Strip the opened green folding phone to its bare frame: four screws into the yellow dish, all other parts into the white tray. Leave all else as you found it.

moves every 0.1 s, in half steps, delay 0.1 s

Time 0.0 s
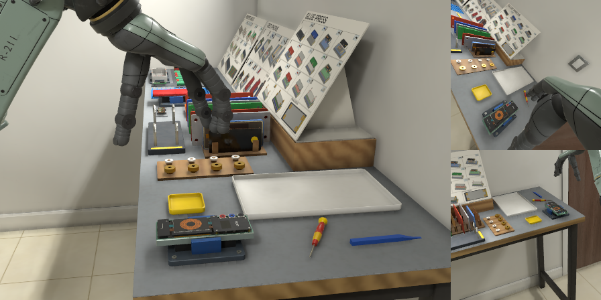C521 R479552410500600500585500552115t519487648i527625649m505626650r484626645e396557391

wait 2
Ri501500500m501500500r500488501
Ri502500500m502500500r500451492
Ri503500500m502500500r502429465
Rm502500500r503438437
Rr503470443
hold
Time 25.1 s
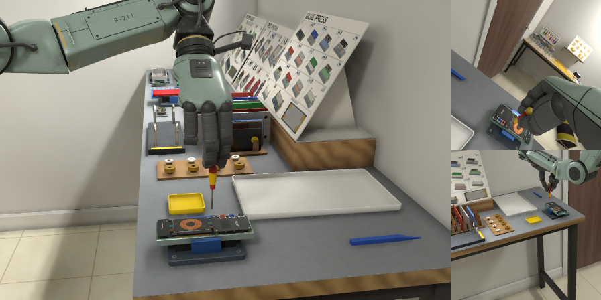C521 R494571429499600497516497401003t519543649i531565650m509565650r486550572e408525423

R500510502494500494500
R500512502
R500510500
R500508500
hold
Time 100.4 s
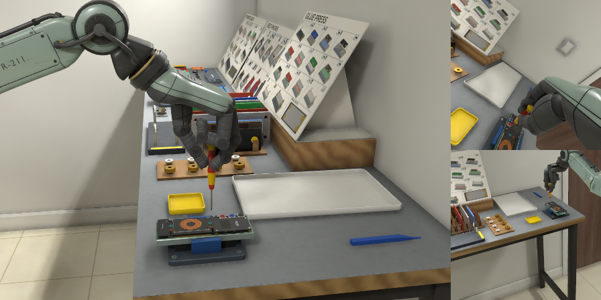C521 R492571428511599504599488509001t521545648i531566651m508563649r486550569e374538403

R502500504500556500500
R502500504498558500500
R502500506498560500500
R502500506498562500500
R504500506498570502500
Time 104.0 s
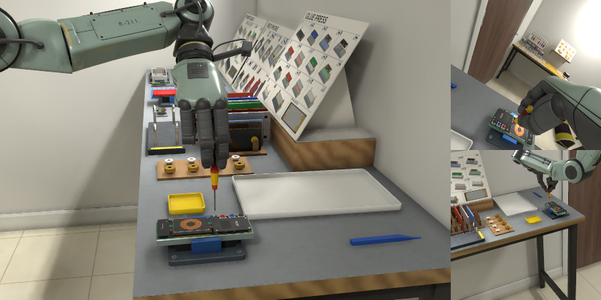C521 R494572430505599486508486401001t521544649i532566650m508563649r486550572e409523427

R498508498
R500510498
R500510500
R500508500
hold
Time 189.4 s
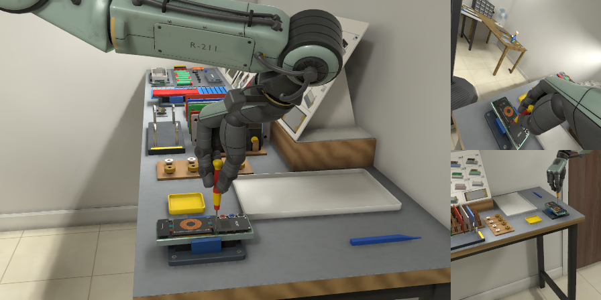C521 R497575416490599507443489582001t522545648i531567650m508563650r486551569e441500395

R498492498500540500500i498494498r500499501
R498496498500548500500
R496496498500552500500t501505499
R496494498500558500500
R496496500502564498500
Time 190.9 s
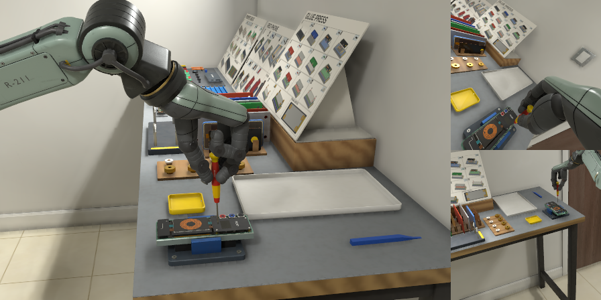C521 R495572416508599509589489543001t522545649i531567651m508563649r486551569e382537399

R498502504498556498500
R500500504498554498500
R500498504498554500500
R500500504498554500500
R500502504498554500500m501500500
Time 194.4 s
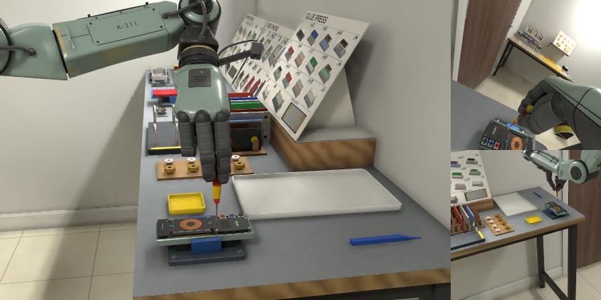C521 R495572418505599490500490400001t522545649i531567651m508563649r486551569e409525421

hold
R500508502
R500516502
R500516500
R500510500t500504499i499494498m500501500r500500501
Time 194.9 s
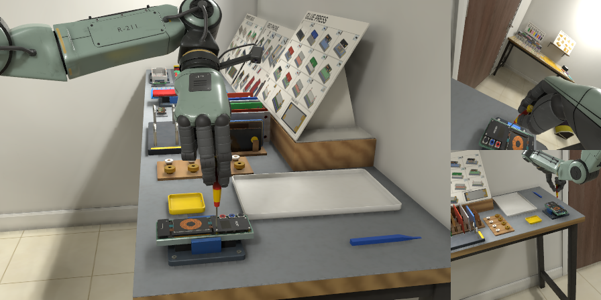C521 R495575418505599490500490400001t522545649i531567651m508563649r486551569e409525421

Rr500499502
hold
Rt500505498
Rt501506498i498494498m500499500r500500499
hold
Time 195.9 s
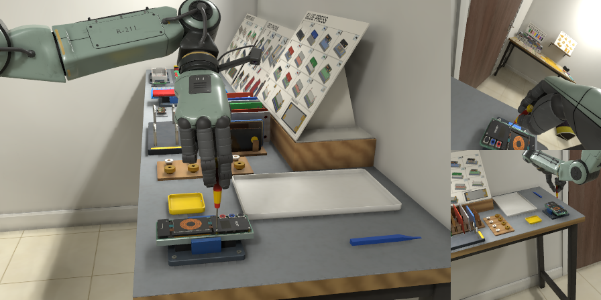C521 R496575418506599490503490401001t522545648i531567651m508563649r486550570e409525421

R494504498500434500500
R492506496500418500500
R494506494500418500500
R496504494500424498500
R496506496500428498500
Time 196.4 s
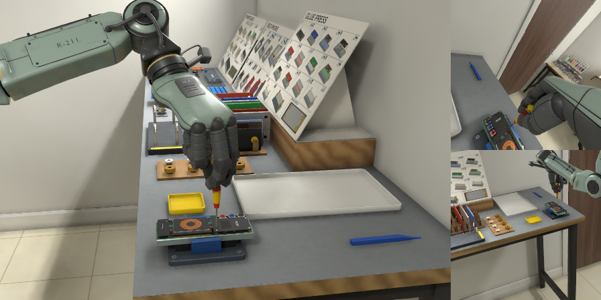C521 R495575418510599496564490423001t522545648i531567651m508563649r486550570e389534411

R496506496500432500500
R498504496500440500500
R498506496502444498500
R500506494502446498500
R498504494500446500500
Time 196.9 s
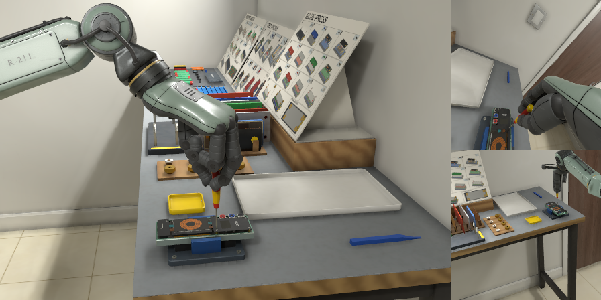C521 R494575417511599502596490472000t522545648i531567651m508562649r486550570e376538403

R500506496500446500500
R502506496500446500500
R500506496500446500500
R500506496502446500500
R502506496502444500500
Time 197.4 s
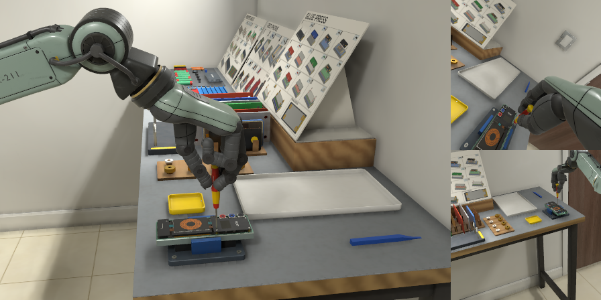C521 R494575416509599507597490523000t522545648i531567651m508563649r486550570e376538400

R504506496500442502500
R504504496500440502500
R504506496500436502500
R504506496500428502500
R504506498500422502500
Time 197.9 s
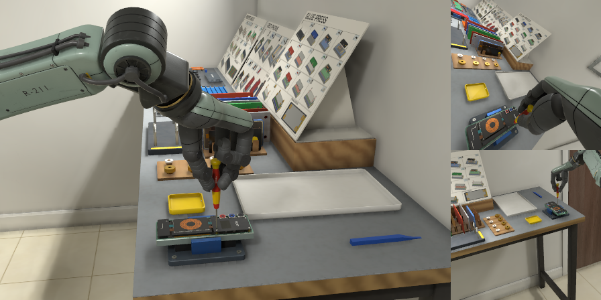C521 R495575416503599510569490572000t522545648i531567651m508563649r486550570e390535396

R506506498502422502500
R506504498502424502500
R504504500500426502500
R504504502500430500500
R504504502500434500500
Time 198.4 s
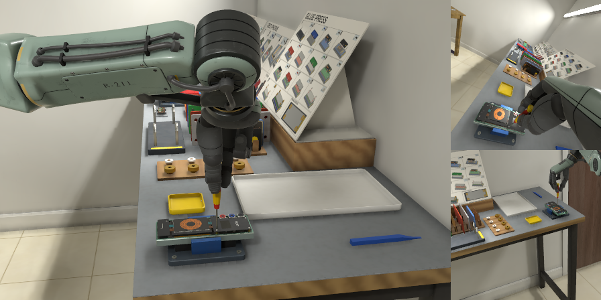C521 R496575415496599510505490599000t522545648i531567651m508563649r486550570e415523392

R504504502498438502500
R504506502498440502500
R504506502500444502500
R502504502500450500500
R500504502498468500500
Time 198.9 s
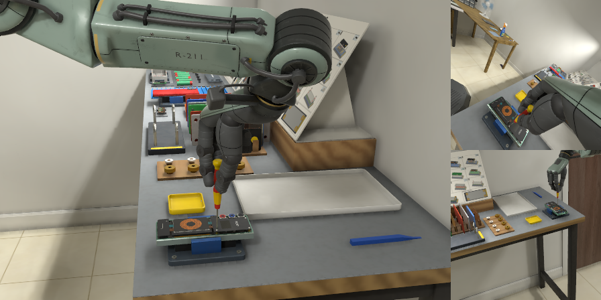C521 R497575415490599507451489587000t522545648i531567651m508562649r486550570e437505394

R500504502498488500500
R500498500498502500500
R498492500500510500500
R498490500500526500500t500504499m500501500
R498494498500542500500t500503499i499494498
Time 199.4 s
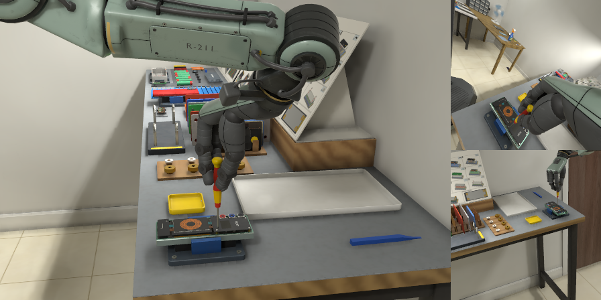C521 R497574416490599506448490585001t522545648i531567651m508563649r486550570e440502395

R494496496500550500500t500504499r500500501
R494496498500556500500i498494498
R496496498500562500500t501506499i498494498m500499500
R496496500502564500500r500500499
R496496500502568498500
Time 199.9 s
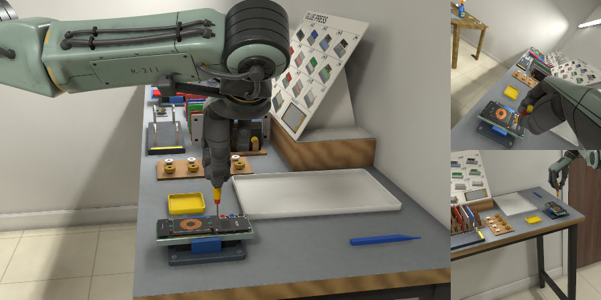C521 R496572415494599509498491600001t521545649i531567651m508563649r486550571e423518392

R494498500500572498500
R492498500500578500500
R494500502500578500500
R496500502500574498500
R496500502500572498500
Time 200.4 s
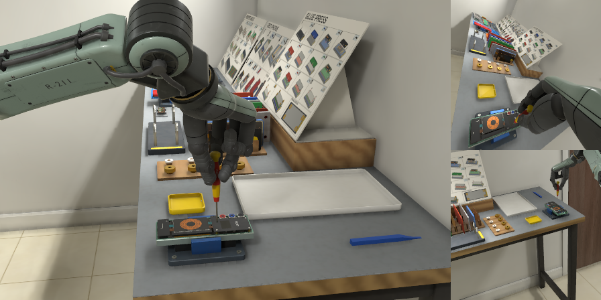C521 R495572415501599511563491577001t521545649i531567651m508563650r486550570e398532394

R496502504498568498500
R496502504498564498500
R498500504498560498500
R498502504498556500500
R498502504498556500500
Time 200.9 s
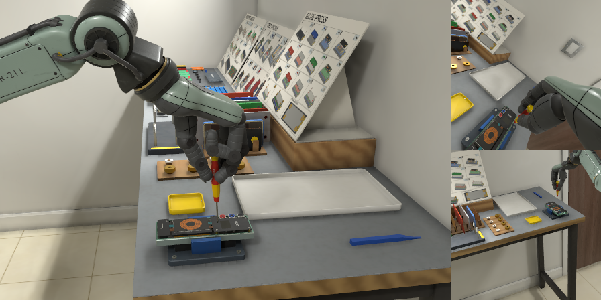C521 R494572416508599508596490526001t521545649i531567651m508563650r486550570e379537400

R500500504498556498500
R500500504498554498500
R500500504498554500500
R500502504500556500500
R502500504498558500500
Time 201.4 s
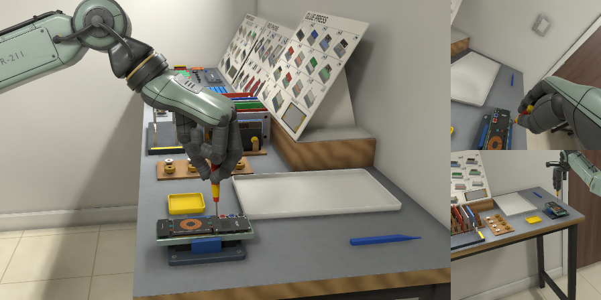C521 R494572417511599503596490474001t521545649i531567651m508563650r486550570e375538402

R502500504498560500500
R502500506498562500500
R504500506498568502500
R504500506500574502500
R506500506500578502500
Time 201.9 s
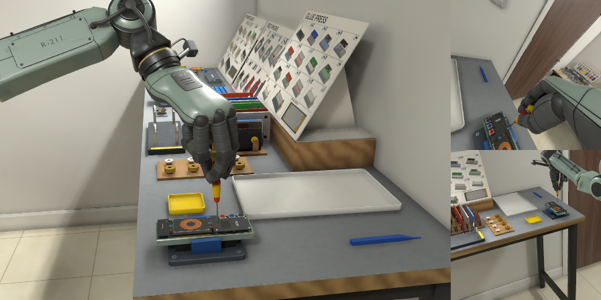C521 R494572417511599496563490423001t521545649i531567651m508563650r486550570e385536409

R506500504498582502500
R506498504498578504500
R504500504500558504500
R502502502500534502500
R500502500500516502500
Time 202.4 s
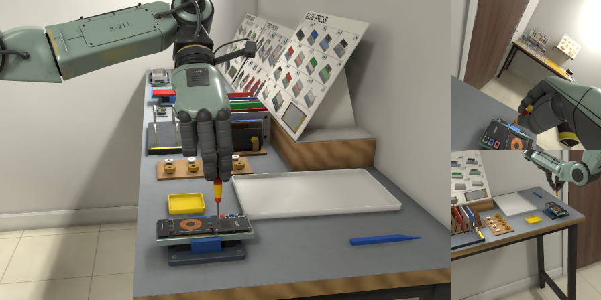C521 R496572418507599490504490401001t521545649i531567651m508563650r486550570e406526420

hold
R498498500500500502500t501503499i498495498m500501500
Rr500500501
Rr500500502
hold
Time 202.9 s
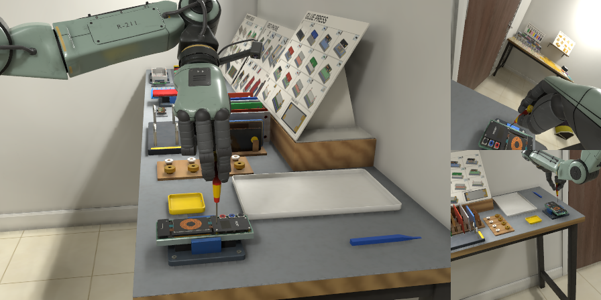C521 R495572418505599490500490401001t521545649i531567651m508563649r486550570e409525421

R500502500
R500508500502500502500
R502514500504500502500
R502514500
R502510498
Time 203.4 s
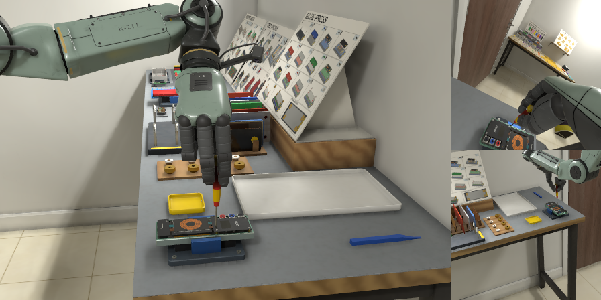C521 R496574418504600492500492400001t521545649i531567651m508563649r486550571e410524421

hold
R498504500t501504498i499494498
Rt501505498m501500500
Rt501506498i499493498r500500499
hold
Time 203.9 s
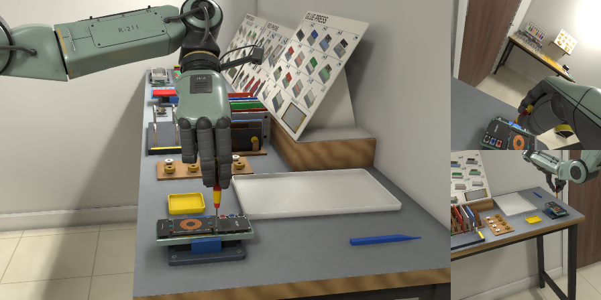C521 R496575418505600492500492400001t522545648i531567650m508563649r486550571e410524421

Rr500500498
R500504500500494500500
R498504500500474500500
R496504498500454500500
R494504498500432500500
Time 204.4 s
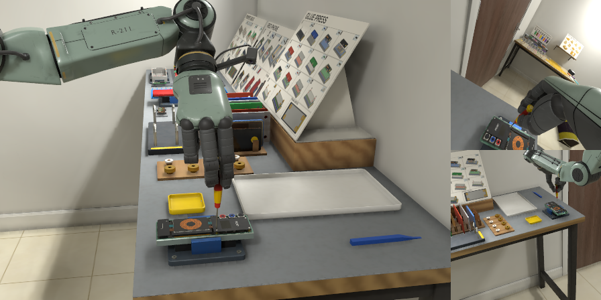C521 R496575418506600492513492401001t522545648i532566651m508563649r486550569e407526420

R492504496500418500500
R492504496500418500500
R494504496500424500500
R496504496502426498500
R498504496502432498500
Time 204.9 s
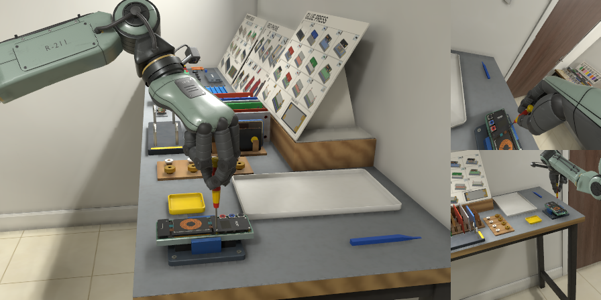C521 R494575418508600498575492434001t522545648i532566651m508563649r486550569e386535409

R498504496500440498500
R498504496500442498500
R498504496500444500500
R498504494502446500500
R500504494502446500500
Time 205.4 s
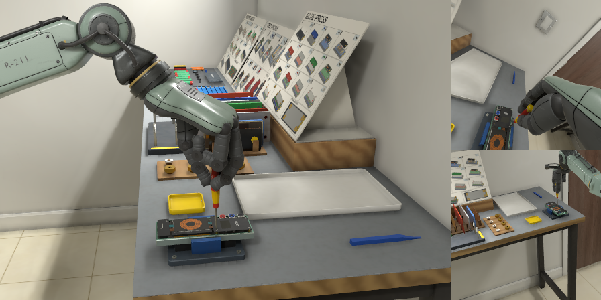C521 R494575417509600503599492485001t522545648i532566651m508563649r486550569e376538403

R500504496500446500500
R500504496500446500500
R500504496502444500500
R502504496502440500500
R504504496500440500500
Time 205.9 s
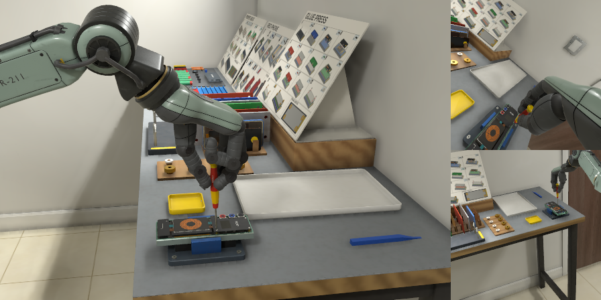C521 R494575416506600507593491536001t522545648i532566651m508563649r486550569e379537400

R504504496500438500500
R502504496500432502500
R504504496500426502500
R506504496500422502500
R506504498500422502500
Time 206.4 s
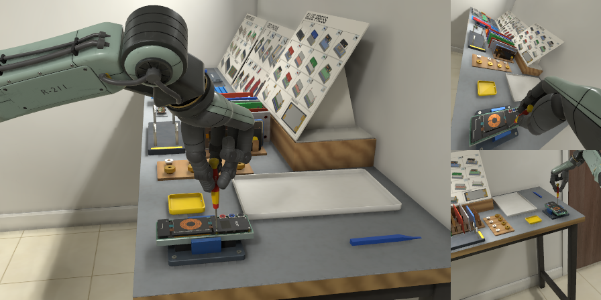C521 R495575415501600509553492585001t522545648i532566651m508563649r486550569e396533395

R506504500500422502500
R504504500500424502500
R504504500500430502500
R504504502500434502500
R504504502500436502500
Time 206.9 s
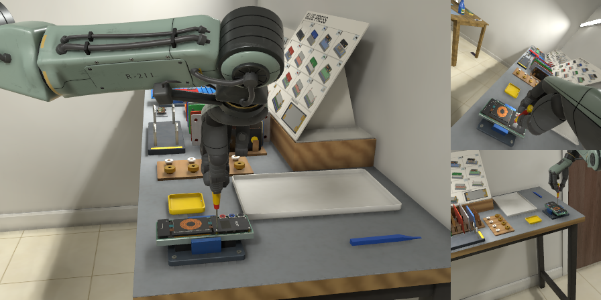C521 R496575415495600508486492599001t522545648i532566651m508563649r486550569e421519392

R504504502500440500500
R504504502500444500500
R502504502498460500500
R500504502498482500500
R498500500498500500500
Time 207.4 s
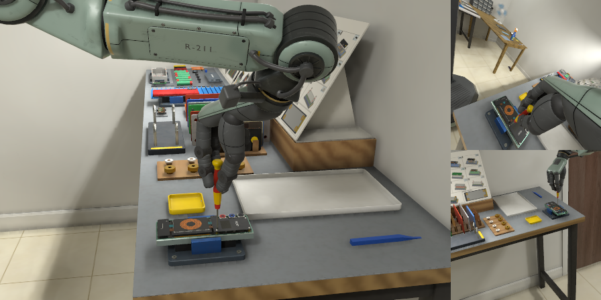C521 R497575415492600505443492582001t522545648i532566651m508563649r486550569e439502395

R498494500500510502500
R498490500500526500500
R498492498500544500500t501505499i498494498
R494496498500554500500t500504499r500500501
R494494498500560500500t501505499
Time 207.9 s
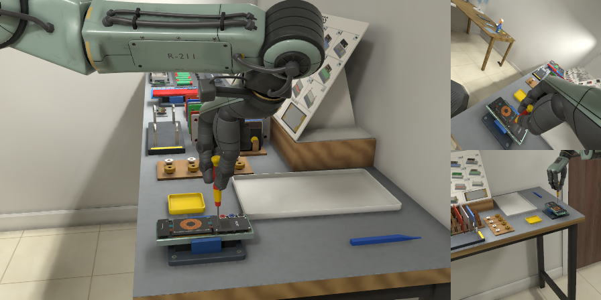C521 R497573415493600506465492593001t522545649i532567651m508563649r486550569e433509394

R494496498500566500500t501506498m500499500
R494496500500570500500r500501500
R494496500502574498500r500501499
R494498502500580498500
R494500502500584500500
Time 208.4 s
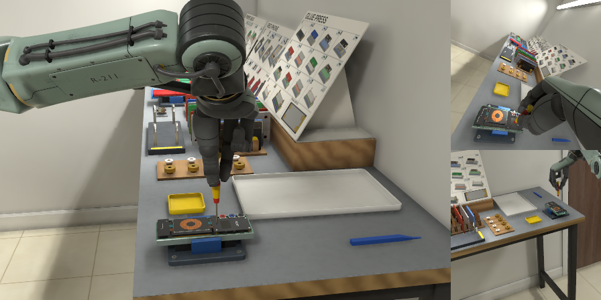C521 R496572415498600509529492595001t522545648i531567651m508563649r486551570e411526392

R494500504500580498500
R494500504500574498500
R496500504500570498500
R498500504500566498500
R498500504498560498500
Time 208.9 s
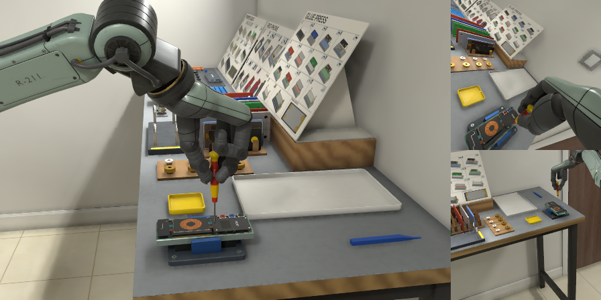C521 R494572416504600509585492552001t522545648i531567651m508563649r486551569e387536397

R498500504498558498500
R498500504498556500500
R498500504498556500500
R500500504498556498500
R500500506498556498500
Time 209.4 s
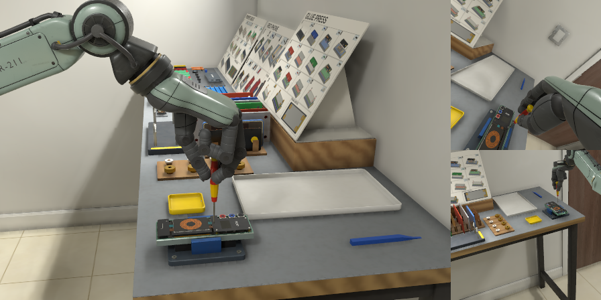C521 R494572416508600505600492500001t522545648i531567651m508563649r486551569e377538401

R500500506498556500500
R502500504498558500500
R502500504500560500500
R502500506500560500500
R504500506498564500500
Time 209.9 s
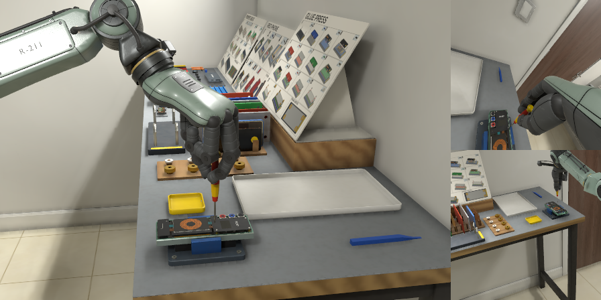C521 R494572417510600500584492447001t522545648i531567651m508563649r486551569e379537405

R504500504498570502500
R504500504498576502500
R506500506500582502500
R506500504500584502500
R504500502498568504500
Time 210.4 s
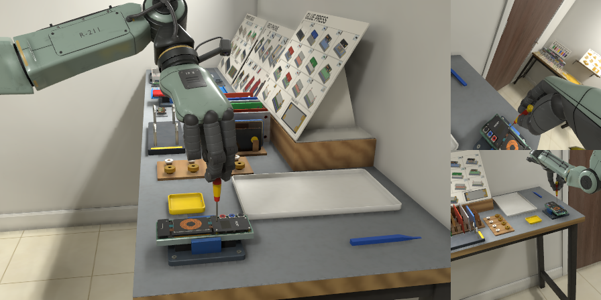C521 R495572418508599494528492404001t522545648i531567651m508563649r486551569e397531415

R502500502500544504500
R500500502500522502500
R500500500
R500500500500500502500t500504499i498495498m500501500
R500500500r500499501
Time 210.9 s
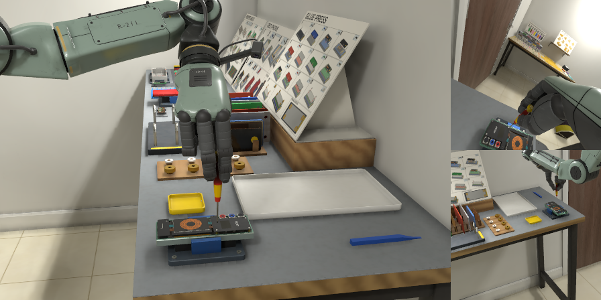C521 R496572418505599491500491400001t522545648i531567651m508563649r486551569e409524421

Rr500499502
hold
hold
R498502498498500500500
R498506498496500498500
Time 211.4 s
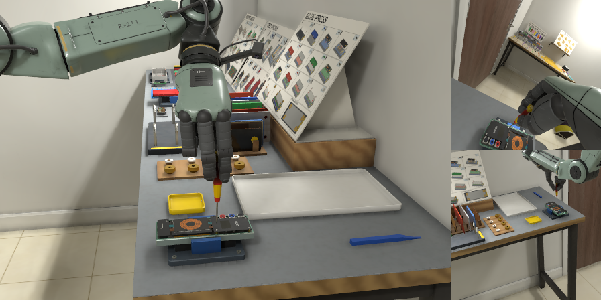C521 R496572418505600491500491400001t522545648i531567651m508563649r486550571e410524421

R498510500496500498500
R498510500
R500510500
R500508500
R500506500
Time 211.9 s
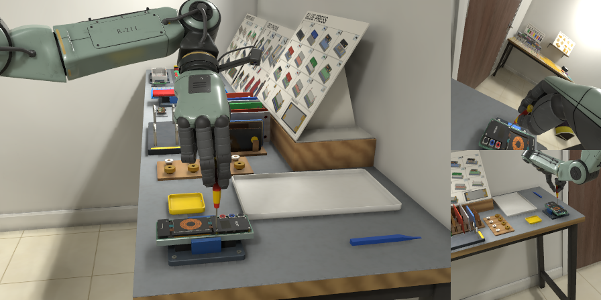C521 R495575418506599489500489401001t522545648i531567651m508563649r486550571e409525421

Ri499494498
Rt501505499m500500501
Rt501506499r500500499
Ri498494498
hold
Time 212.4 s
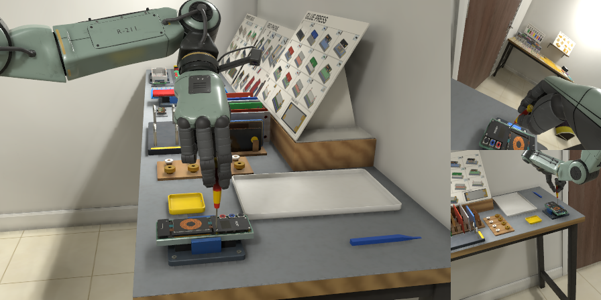C521 R495575418506599489500489401001t522545649i531567650m508562649r486550571e409525421

Rr500501499
R500498500
R500490500
R500486500t501505498
R500488502t500503499i499494498r500499500
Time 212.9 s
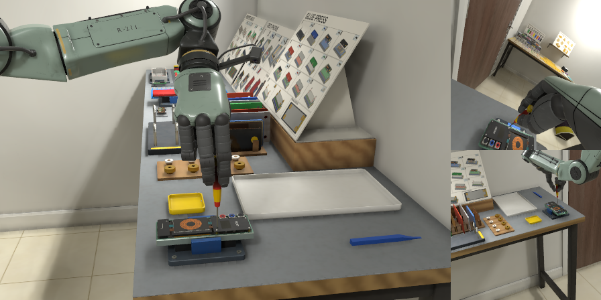C521 R495574418505599489500489401001t522545649i531567651m508563650r486551570e409525421

Rr500499501
Rm500501500r500499502
hold
hold
R500502498502500502500
